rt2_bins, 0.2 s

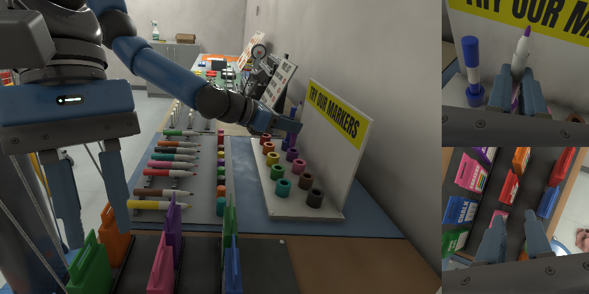R 352 -379 175, 22 -38 -90, -86 -50 0, 27. L 651 39 110, 94 17 -29, 18 -98 0, 15. Base. Camera 453 -544 346, 2 88 -47, 100 0 5

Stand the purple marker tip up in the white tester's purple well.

0 128 128 128 128 128 128 181 132 128 125 128 128 128 255 128 128 128
